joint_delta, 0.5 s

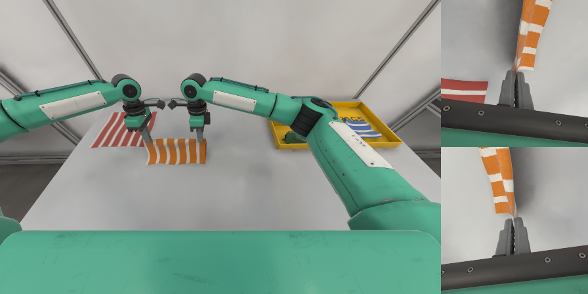R joints 80 6 -81 84 90 -99 -12, 530 84 896, -19 0 -98, 98 1 -19, 3. L joints 91 56 -95 106 98 -92 -39, 530 301 895, -19 -1 -98, -98 -2 19, 3. Torso joints 572. Base. Head 0 52. Camera 131 2 1355, 61 0 -79, 0 -100 0

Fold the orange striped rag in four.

R479456509328550463385503 L471419491342556440429502 B500500500 E500500
